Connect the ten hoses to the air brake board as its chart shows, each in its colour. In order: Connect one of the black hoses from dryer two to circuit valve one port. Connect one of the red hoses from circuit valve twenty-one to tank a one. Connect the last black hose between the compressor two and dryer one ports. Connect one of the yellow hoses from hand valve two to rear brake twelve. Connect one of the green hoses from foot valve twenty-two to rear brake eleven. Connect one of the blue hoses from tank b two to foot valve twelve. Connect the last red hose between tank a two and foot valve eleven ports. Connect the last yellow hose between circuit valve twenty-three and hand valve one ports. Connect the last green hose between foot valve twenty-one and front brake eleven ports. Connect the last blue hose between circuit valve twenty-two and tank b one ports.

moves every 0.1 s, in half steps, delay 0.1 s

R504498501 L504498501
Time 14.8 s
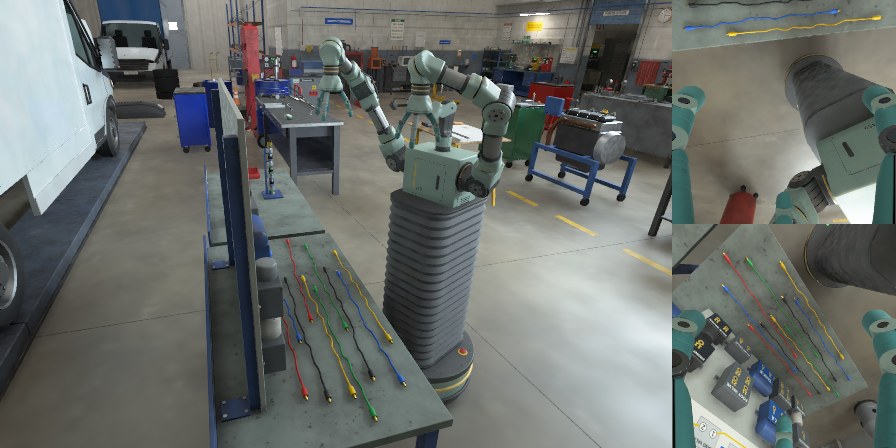C525 R496571668500600500566500425142t500418647i571541647m429541647e530550717 L570580600500600500434500575142t500582647i571459647m429459647e634550590

E500492
E500475
E500459
E500458
hold
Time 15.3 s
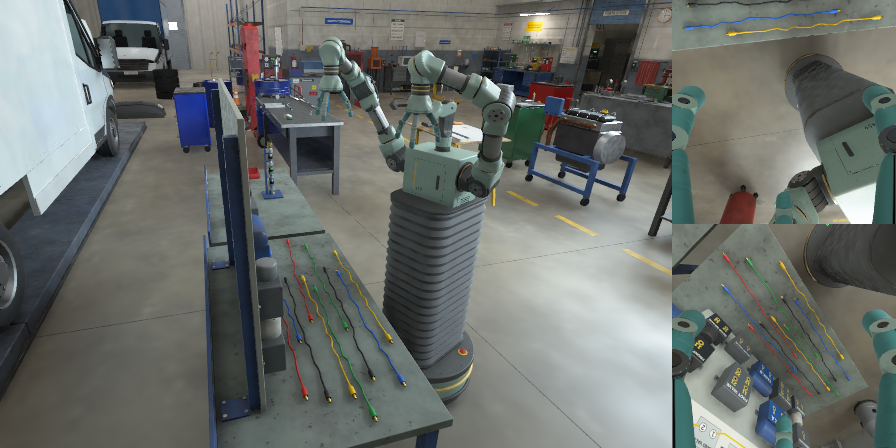C525 R496571668500600500566500425142t500418647i571541647m429541647e530550717 L570580600500600500434500575142t500582647i571459647m429459647e634550590

hold
hold
hold
hold
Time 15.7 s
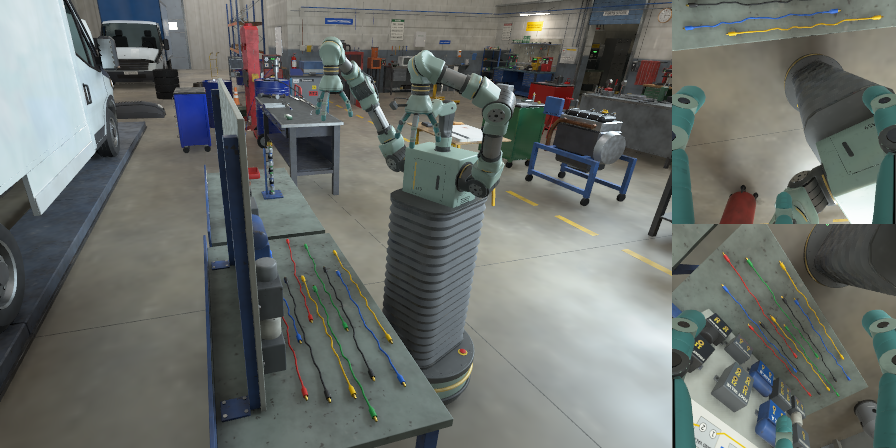C525 R496571668500600500566500425142t500418647i571541647m429541647e530550717 L570580600500600500434500575142t500582647i571459647m429459647e634550590

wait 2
B501501499
B504506496
B508514491
B513523486
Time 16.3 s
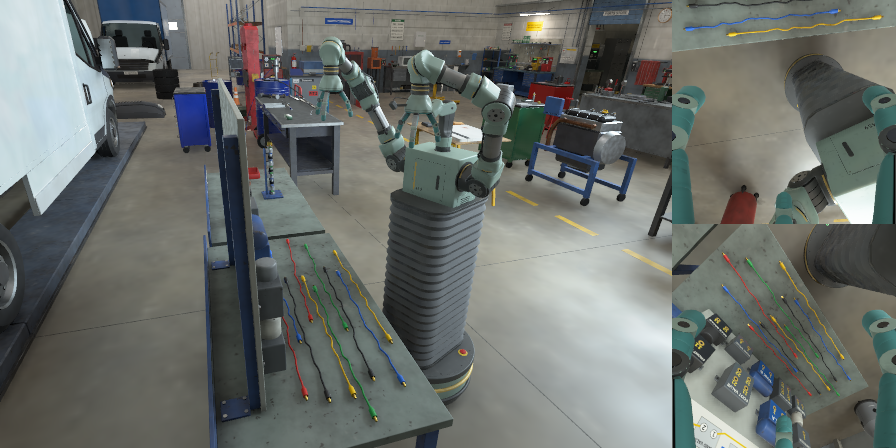C525 R496571668500600499565499424142t500418647i571541647m429541647e531550717 L570580600500600500434500575142t500582647i571459647m429459647e634550589

B518531481
B523538477
B527545473
B531550469
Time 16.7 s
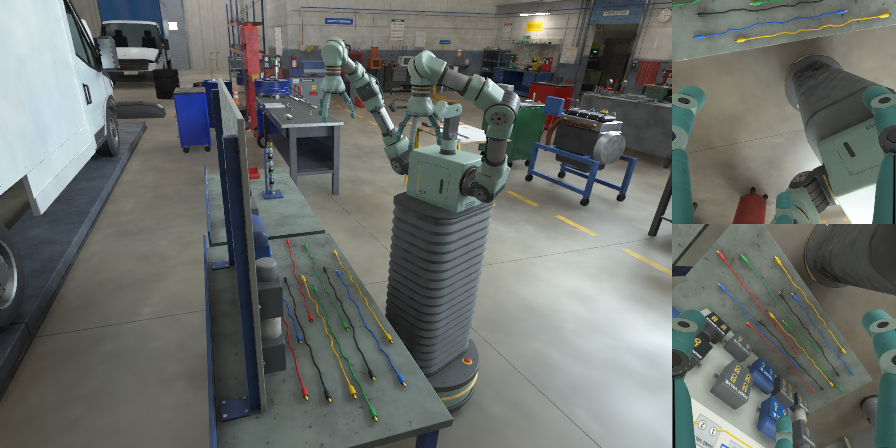C525 R499571659500600500561500421142t500418647i571541647m429541647e535550707 L568580587500600500439500579142t500582647i571459647m429459647e632550575

B534555466
B537558464
B539561462
B540563460
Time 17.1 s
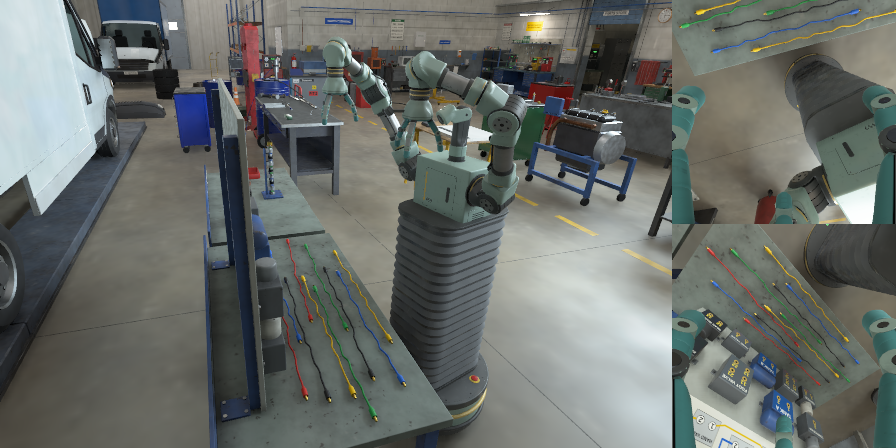C525 R501572646500600500553499415142t500418647i571541647m429541647e541550690 L563580567500600500446500584142t500582647i571459647m429459647e625550550

B540564460
B540564460
B539562461
B537560463
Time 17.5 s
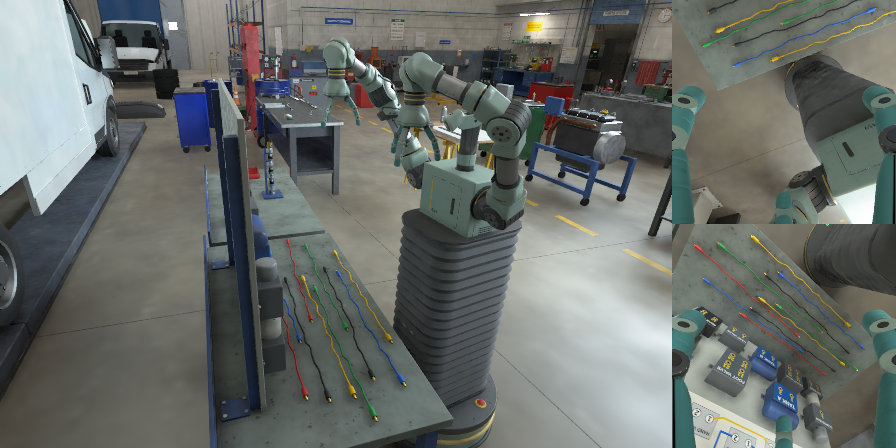C525 R502571628500600500543500410142t500418647i571541647m429541647e547550669 L555580543500600501456500590142t500582647i571459647m429459647e615550521

B535556465
B532552468
B528546471
B524540475
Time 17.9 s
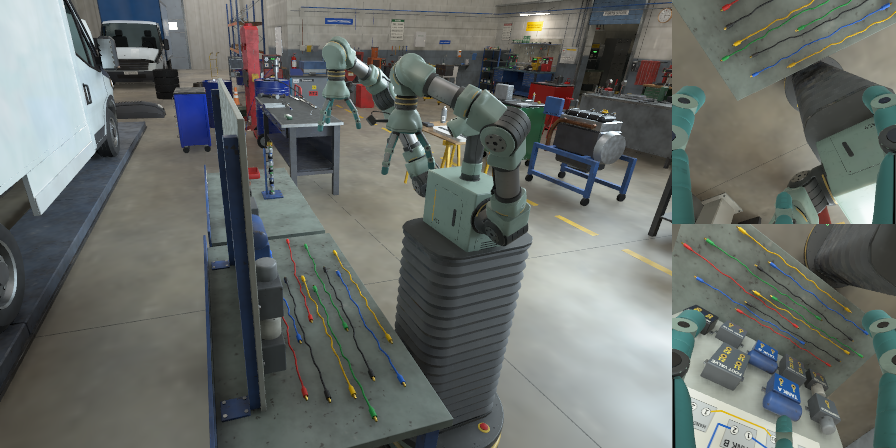C525 R501571614500600500535500406142t500418647i571541647m429541647e550550650 L546580524500600501465499594142t500582647i571459647m429459647e603550495

B520533479
B516526484
B511518490
B506509495
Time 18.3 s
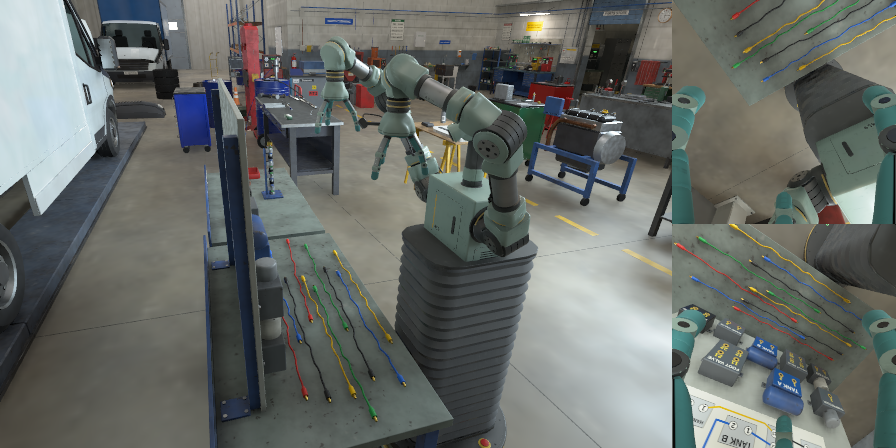C525 R500571606500600500529500404142t500418647i571541647m429541647e551550638 L540580513500600501470499596142t500582647i571459647m429459647e594550480

hold
hold
hold
hold
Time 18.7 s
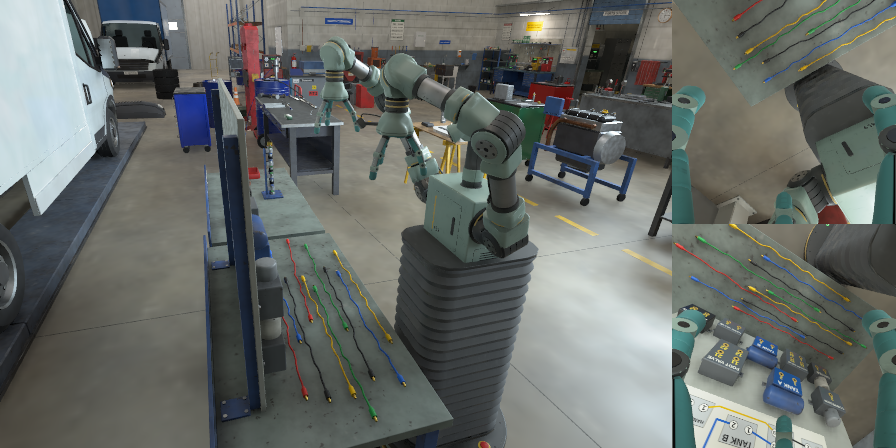C525 R500571606500600500529500404142t500418647i571541647m429541647e551550636 L539580513500600500471500596142t500582647i571459647m429459647e593550478

hold
hold
hold
hold
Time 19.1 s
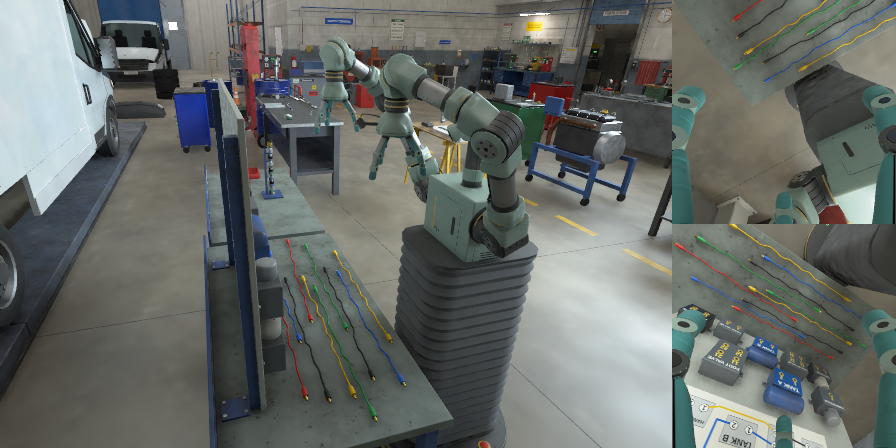C525 R499571605500600500529500404142t500418647i571541647m429541647e551550636 L539580513500600500471500596142t500582647i571459647m429459647e593550478

hold
hold
hold
hold
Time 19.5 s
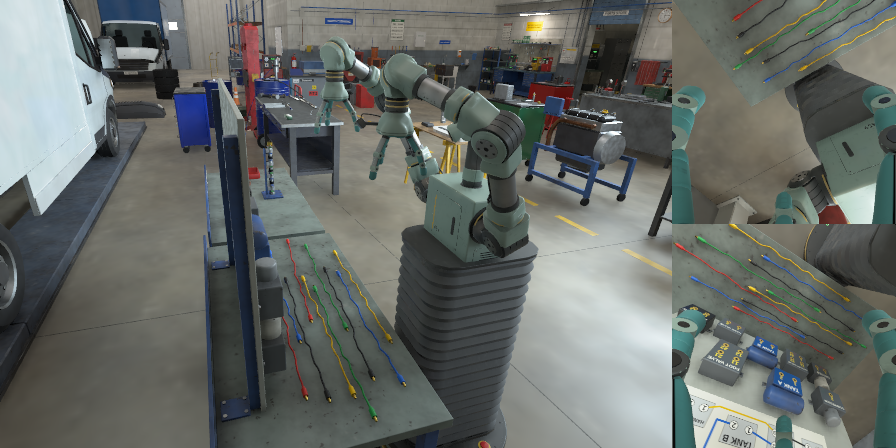C525 R500571606500600500529500404142t500418647i571541647m429541647e551550636 L539580513500600500471500596142t500582647i571459647m429459647e593550478

hold
R504504498 L504504498
R504516500e496520496 L504516500e496520500
R504534502e496538498 L504536500e496538500
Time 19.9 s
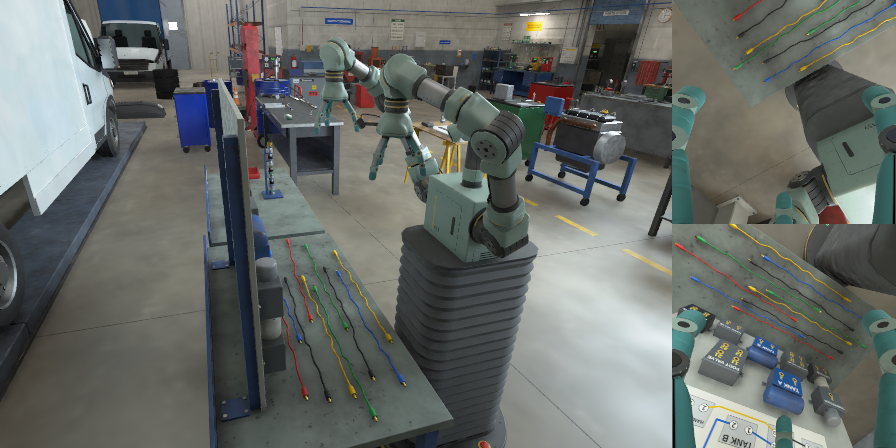C525 R500572605500600500529500404142t500418647i571541647m429541647e551550636 L539580513500600500471500596142t500582647i571459647m429459647e593550478

R504554502e494556500 L504554502e494556498
R504566500e491566509 L504566500e494564495
R504564498e491564507 L502562500e494562496
R504558498e494560500 L502558500e496558498
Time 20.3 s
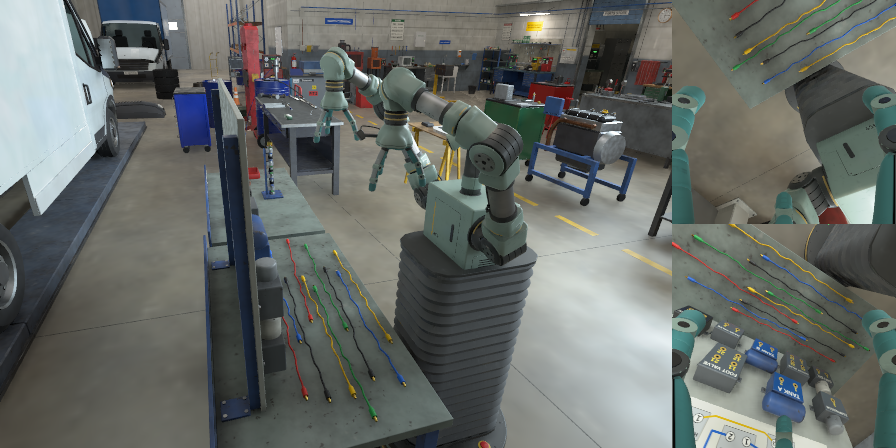C525 R500581606500600500529500404142t500418647i571541647m429541647e550557638 L539589513500600500471500596142t500582647i571459647m429459647e592557477

R504546500e499552488 L504546500e498554506
R504532500e504540478 L504532500e499544512
hold
hold
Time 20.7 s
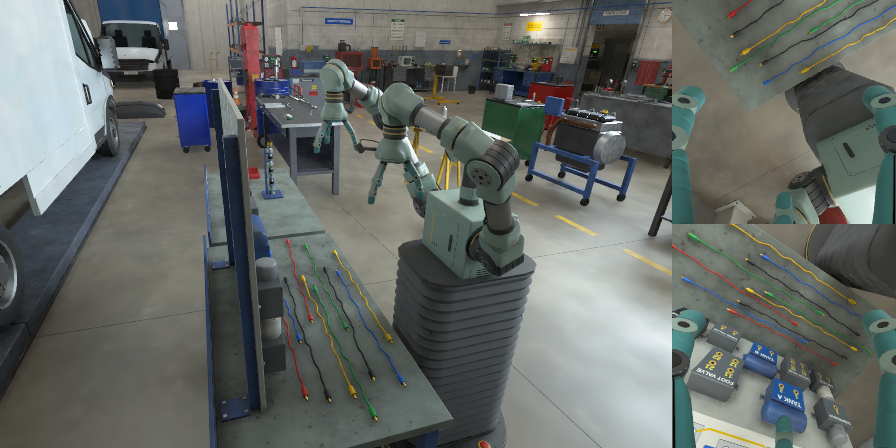C525 R499588606500600500529500404142t500418647i571541647m429541647e551566637 L539597513500600500471500596142t500582647i571459647m429459647e592566477

hold
hold
hold
hold
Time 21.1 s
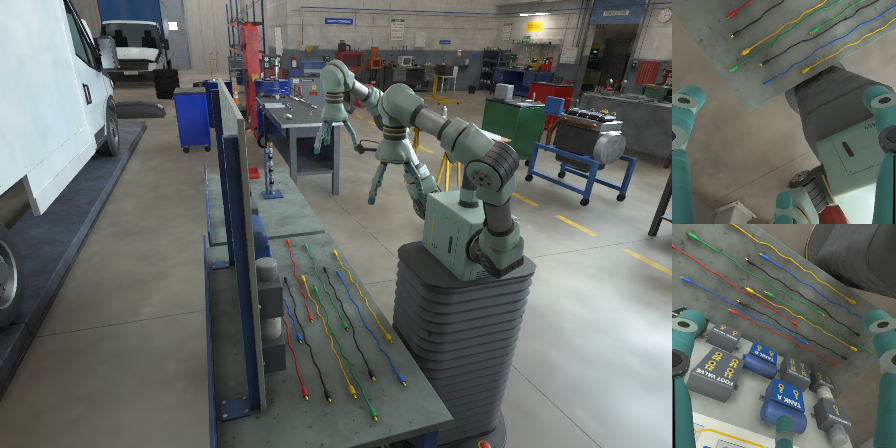C525 R500589606500600500529500404142t500418647i571541647m429541647e551567636 L539597513500600500471500596142t500582647i571459647m429459647e593567478

E502501
E519510
E546525
E573540
E583545
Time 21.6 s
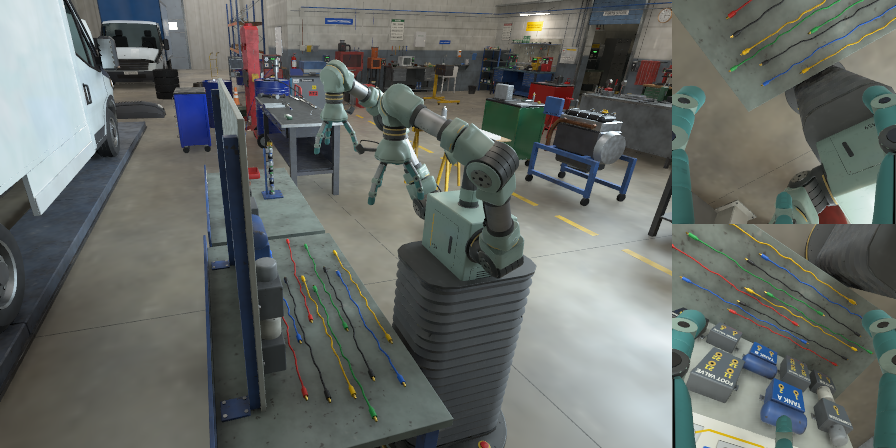C525 R500589606500600500529500404142t500418647i571541647m429541647e551567636 L539597513500600500471500596142t500582647i571459647m429459647e593567478

E569538
hold
hold
hold
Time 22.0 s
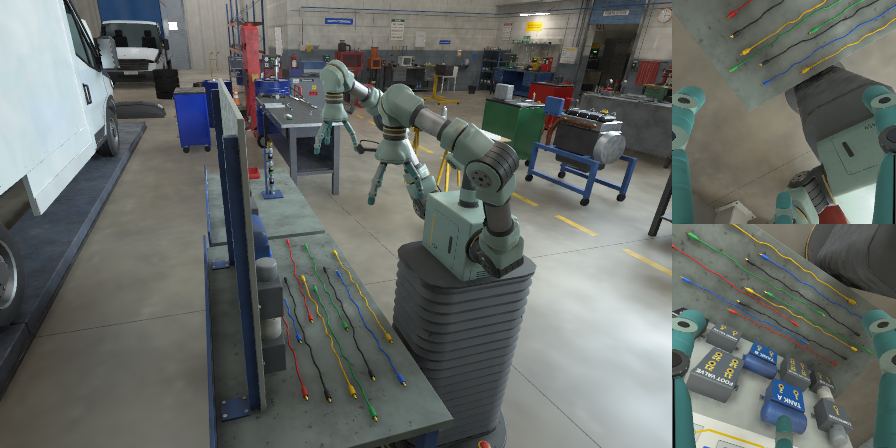C525 R500589606500600500529500404142t500418647i571541647m429541647e551567636 L539597513500600500471500596142t500582647i571459647m429459647e593567478

hold
hold
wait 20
R504506501t500508500i493496500m507496500 L504506499500496500500t500492500i493504500m507504500
R503514505t500512500i490494500m510494500 L502514499502490501500t500488500i489506500m511506500
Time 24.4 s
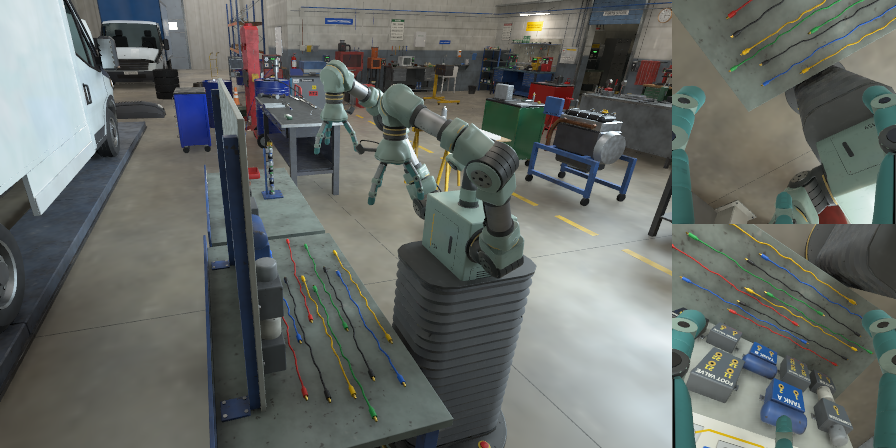C525 R500589606500600500529500404142t500418647i571541647m429541647e551567636 L539597513500600500471500596142t500582647i571459647m429459647e593567478

R503532509502502501500t500511500i491495500m509495500 L503530497502478501500t500489500i490506500m510506500
R502546515t500508499i491495499m509495499 L501544496503468503500t500492500i491505500m509505500
R502564520504504501500t500506500i491495500m509495500 L502560494505456504500t500494500i490506500m510506500
R501576523506504502500t500505500i491495500m509495500 L500572492505448504500t500495500i490506500m510506500
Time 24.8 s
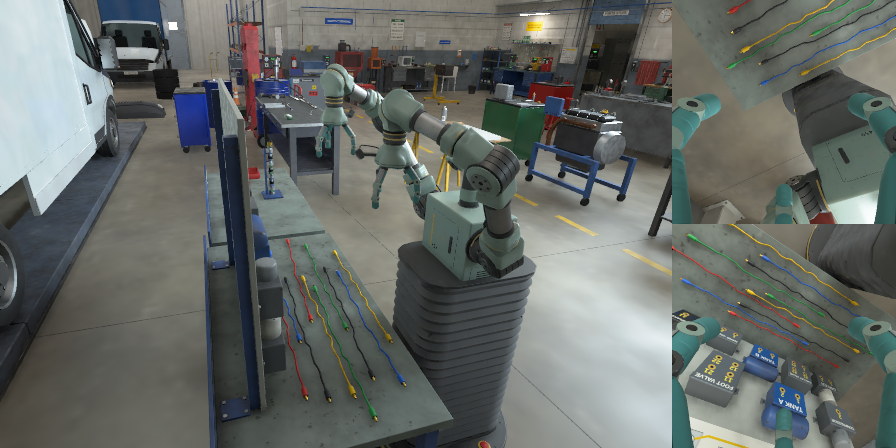C525 R500593607500600500528500404120t500432647i559534647m441534647e549570642 L539601513500600501462499592120t500568647i559466647m441466647e592569474

R503586524506504502500t500506500i490494500m510494500 L502580492507442504500t500494500i491505500m509505500
R503590526506504502500t500507500i490494500m510494500 L500586492507438504500t500493500i490506500m510506500
R505592526504506501500t500508500i490494500m510494500 L502586492506438506500t500492500i490506500m510506500
R505592526504506501500t500508500i490494498m510494498 L502586492505436506500t500492500i490506498m510506498
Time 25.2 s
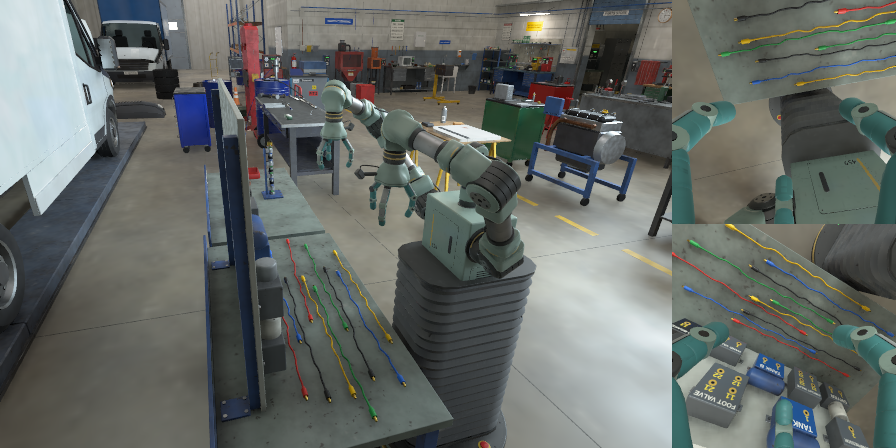C525 R499606611499600504526504404096t500440647i547527647m453527647e544578654 L538614512497600504436495577096t500561647i547473647m453473647e590576464

R503592526506506502500t500508500i490494494m510494494 L503586490505436506500t500491500i490506493m510506493
R502592528506504502500t500508500i490494490m510494490 L502586492505436506500t500491500i490506489m510506489
R502590528506504502500t500508500i489494488m511494488 L501588490504438507500t500492499i489506488m511506488e494536465
R503592526504504501500t500512494i490494492m510494492 L500588492504438507500t500489493i490505493m510505493
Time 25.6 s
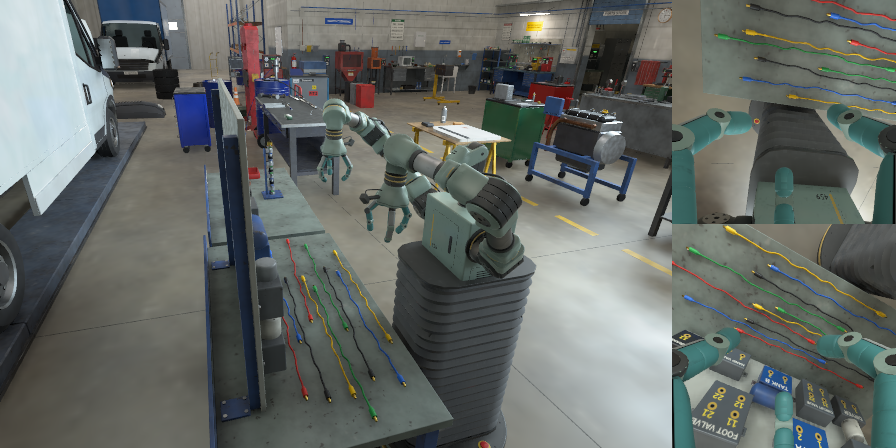C525 R499622615499600507523507403069t500450647i533519641m467519641e540588664 L538628510492600504414491550067t500549647i533481640m467481640e588583456

R503592526504504501500t500512490i491495496m509495496 L500586492502438507500t500488489i491505496m509505496
R502592528506504502500t500512488i492495499m508495499 L502586492502436507500t500487488
R502592528506504502500t500511491i495497499m505497499 L502586492502436507500t500489492i495503499m505503499
R502592528506504502500t500509496i495497500m505497500 L502586492502436509500t500492496i496503500m504503500
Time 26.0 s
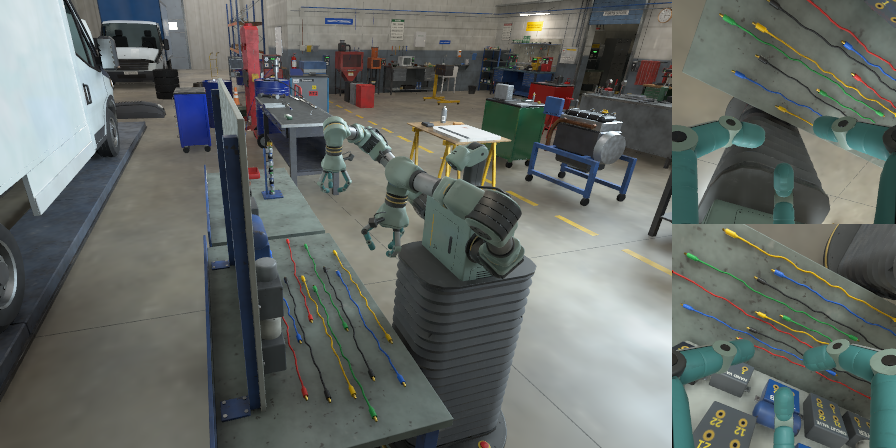C525 R499637620498600509521509403041t500465637i522512633m478512633e537598671 L537642509487599502403487518040t500534636i522487633m478487633e587588452

R503592526504504501500t500506499 L502586492500438508500t500494499i496502500m504502500
R503590526504506501500t500505500i498499500m502499500 L500586492500438508500t500495500
R502590528504506501500t500504500 L500586492498438508500t500495500
R502592528506506502500t500503499i499500499m501500499 L500588492498438508500t500497499i499501499m501501499
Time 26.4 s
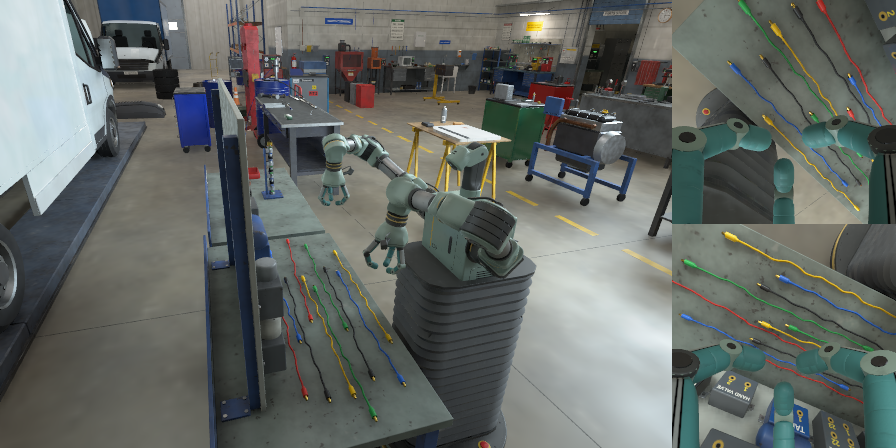C525 R499652624498599512518512402028t500475633i517510633m483510633e536608677 L537657508483598497403483484027t500525633i517490632m483490632e584593450

R502592528506504502500t500505498i495497497m505497497 L500586494498438508500t500493497i492505495m508505495
R503592526506504500500t500503500i499500500m501500500 L500586494498436508500t500499499i498501499m502501499e449528516
R503592526506504500500t500503499i496498498m504498498 L500586494496436507500t500495498i493504496m507504496e444530521
R503592526t500501500i502501501m498501501 L500586492496436505500t500501502i504498503m496498503e442534524
